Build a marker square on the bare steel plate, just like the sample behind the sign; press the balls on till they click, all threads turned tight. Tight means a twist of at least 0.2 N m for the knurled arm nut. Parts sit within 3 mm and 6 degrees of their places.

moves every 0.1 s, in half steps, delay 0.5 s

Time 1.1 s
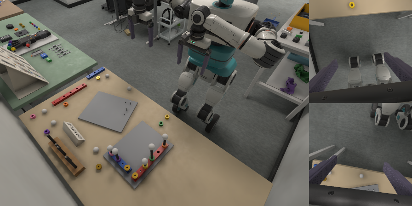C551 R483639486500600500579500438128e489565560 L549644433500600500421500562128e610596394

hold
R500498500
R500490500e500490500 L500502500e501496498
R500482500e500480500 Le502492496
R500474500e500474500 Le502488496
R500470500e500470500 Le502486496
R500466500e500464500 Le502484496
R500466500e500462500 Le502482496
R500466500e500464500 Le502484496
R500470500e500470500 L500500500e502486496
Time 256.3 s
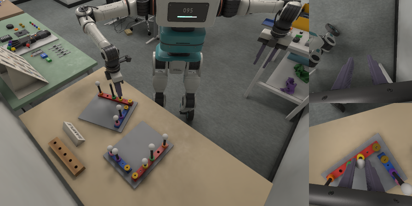C551 R452679419500600500543500410025e413600482 L643645441500600500578500437037e683595502

R501520503
R500526504
R498530505
R498536505
R498540505
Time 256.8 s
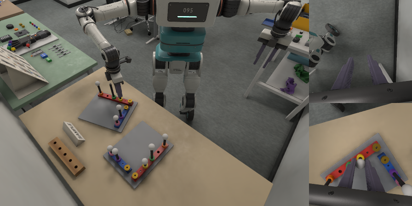C551 R452680419500600500543500410025e413600482 L643645441500600500578500437037e683595502

hold
R497538507
R497528507
R498518505
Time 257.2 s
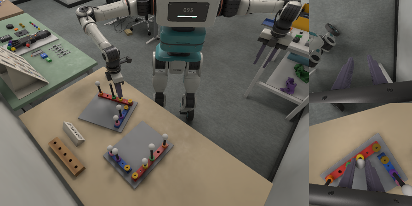C551 R453681419499600499543499410025e413601482 L644645442500600500578500437037e683595502

R498510504
R499506502
R499504502
hold
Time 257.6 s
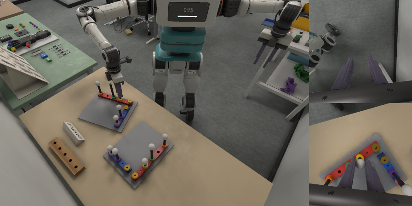C551 R453681419500600498543499410025e413601482 L644645442500600500578500437037e683595502

hold
R501504503502500501512
hold
hold
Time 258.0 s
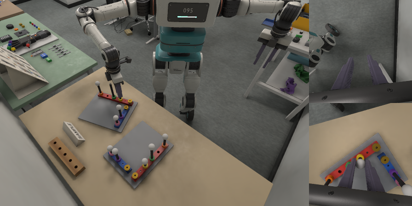C551 R453681419500600500543500410025e413601482 L643645441500600500578500438037e683596502

hold
R499504502
hold
hold
hold
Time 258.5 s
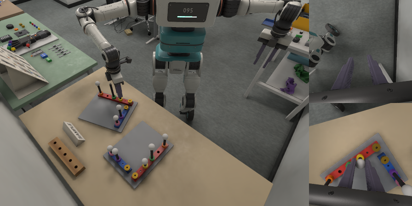C551 R453681419500600500543500410025e413601482 L643645441500600500578500437037e683595502

R500486500
R500466500
R500438500
R500418500
R498414505
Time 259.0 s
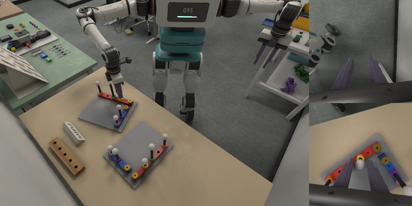C551 R453681419500600500543501410037e413601482 L643645441500600500578500437037e683595502

R492424514500500500508
R479446537
R467468560
R455492583
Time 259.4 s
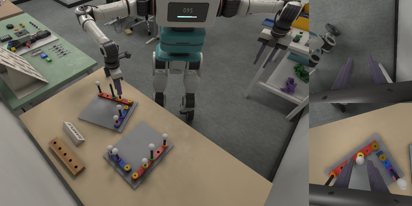C551 R452671419500600500543500410037e413599482 L643645441500600500578500438037e683595502

R445514600
R442532606
R443542604503498499500e504506631 Le499500502
R445550600e516506627
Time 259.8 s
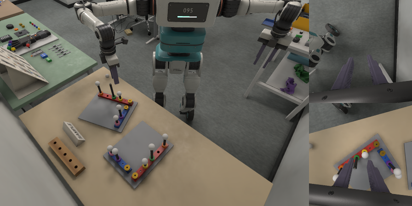C551 R449656425500600500543500410044e411596487 L643645441500600500578500437037e683595502

R447560595e523500617
R452570590e531496603 Le499500502
R456574581e530494585
R465574563500498500500e524494559
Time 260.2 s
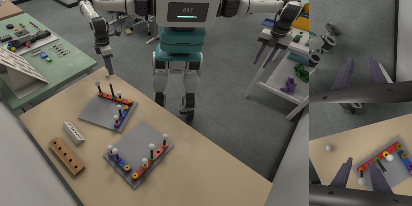C551 R437660447500600500543500410045e407596512 L643645441500600500578500438037e683595502

R477568542
R488552523
R494532508
R499514502
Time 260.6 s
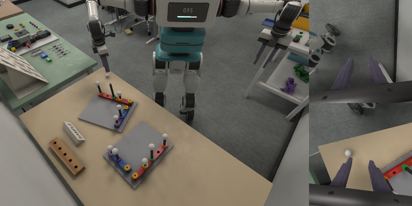C551 R426675468500600500544500410045e412597538 L643645441500600500578500438037e683595502

R500504500
hold
hold
R500500500
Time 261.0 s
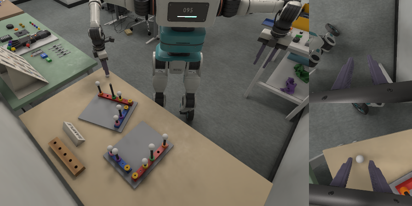C551 R422688476501600500545500411045e416595547 L643645441500600500578500437037e683595502

R500502500
R500514500
R498526499
R498534499
R500534500
R500526500e495508491
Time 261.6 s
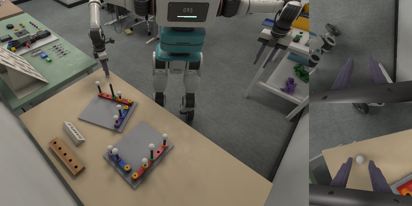C551 R422689476500600500545500411045e416595546 L643645441500600500578500438037e683595502

R500518500
hold
hold
R500500500
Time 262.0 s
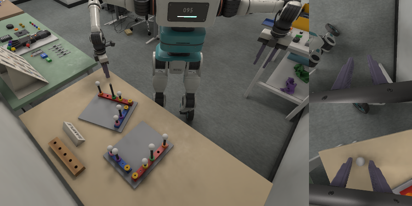C551 R422695476500600500545500411045e415595544 L643645441500600500578500437037e683595502

R500500500500500500460
R500500500500500500460
R500500500500500500460
hold
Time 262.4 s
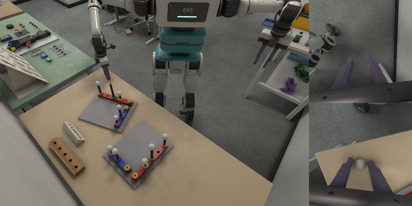C551 R422698476500600500545500411045e414596542 L643645441500600500578500438037e683595502

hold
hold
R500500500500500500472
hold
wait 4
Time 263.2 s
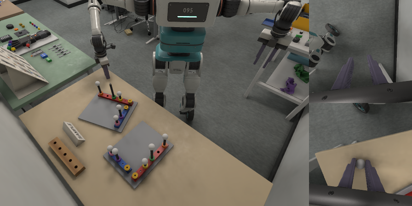C551 R422698476500600500545500411025e414596542 L643645441500600500578500437037e683595502

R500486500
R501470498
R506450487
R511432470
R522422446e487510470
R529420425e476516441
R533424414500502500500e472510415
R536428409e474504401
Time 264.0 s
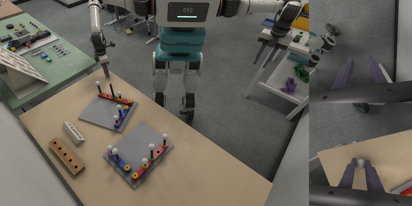C551 R422694475500600500545500411025e414595543 L643645441500600500578500438037e683595502

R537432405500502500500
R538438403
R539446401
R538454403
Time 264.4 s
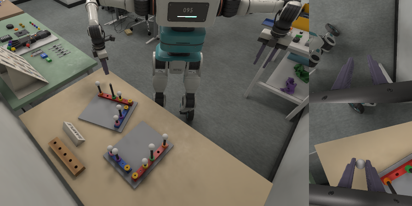C551 R427676462500600500545500411026e412597537 L643645441500600500578500438037e683595502

R533470416
R525488434498502499500
R516504459
R508514482
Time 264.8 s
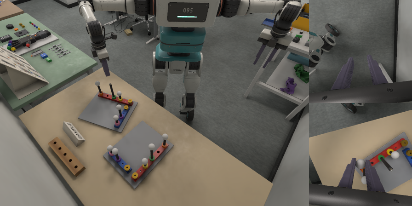C551 R435662441500600500543500410025e407597514 L643645441500600500578500438037e683595502

R502512495
hold
R500502500
hold
